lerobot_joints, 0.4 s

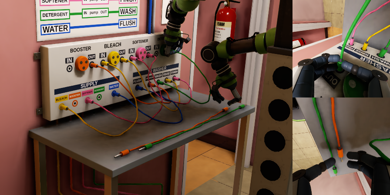R joints -6 -18 92 -12 -108 12, 268 -269 38, 13 -30 -94, 99 2 13, 24, tips 0 -21 130, 12 20 130, -12 20 131. L joints -46 44 37 -13 -76 -32, 567 -292 205, 28 -56 -78, 1 82 -58, 4, tips 0 9 125, 12 -11 131, -12 -14 132. Torso joints 816. Base. Camera -532 1157 530, 63 -72 -29, -75 -66 4
{"right_j1.pos": -5.7, "right_j2.pos": -18.4, "right_j3.pos": 91.9, "right_j4.pos": -11.7, "right_j5.pos": -108.3, "right_j6.pos": 11.8, "right_grip.pos": 19, "right_thumb_x.pos": 0.0, "right_thumb_y.pos": -21.0, "right_thumb_z.pos": 129.7, "right_index_x.pos": 11.5, "right_index_y.pos": 20.2, "right_index_z.pos": 130.4, "right_middle_x.pos": -11.5, "right_middle_y.pos": 19.9, "right_middle_z.pos": 130.8, "left_j1.pos": -45.9, "left_j2.pos": 43.6, "left_j3.pos": 36.9, "left_j4.pos": -13.1, "left_j5.pos": -76.0, "left_j6.pos": -32.1, "left_grip.pos": 3, "left_thumb_x.pos": 0.0, "left_thumb_y.pos": 8.9, "left_thumb_z.pos": 125.2, "left_index_x.pos": 11.5, "left_index_y.pos": -10.6, "left_index_z.pos": 130.6, "left_middle_x.pos": -11.5, "left_middle_y.pos": -13.6, "left_middle_z.pos": 131.5, "t1.pos": 815.8, "forward.pos": 0.0, "left.pos": 0.0, "turn_left.pos": 0.0}

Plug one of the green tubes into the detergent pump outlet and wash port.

{"right_j1.pos": -5.5, "right_j2.pos": -18.4, "right_j3.pos": 91.8, "right_j4.pos": -11.7, "right_j5.pos": -108.2, "right_j6.pos": 11.7, "right_grip.pos": 19, "right_thumb_x.pos": 0.0, "right_thumb_y.pos": -20.4, "right_thumb_z.pos": 129.7, "right_index_x.pos": 11.5, "right_index_y.pos": 20.3, "right_index_z.pos": 130.3, "right_middle_x.pos": -11.5, "right_middle_y.pos": 20.0, "right_middle_z.pos": 130.7, "left_j1.pos": -46.4, "left_j2.pos": 42.1, "left_j3.pos": 40.0, "left_j4.pos": -13.1, "left_j5.pos": -77.2, "left_j6.pos": -31.2, "left_grip.pos": 0, "left_thumb_x.pos": 0.0, "left_thumb_y.pos": -9.7, "left_thumb_z.pos": 111.6, "left_index_x.pos": 11.5, "left_index_y.pos": 7.1, "left_index_z.pos": 118.0, "left_middle_x.pos": -11.5, "left_middle_y.pos": 7.1, "left_middle_z.pos": 118.2, "t1.pos": 816.1, "forward.pos": 1.1, "left.pos": 0.1, "turn_left.pos": 0.1}
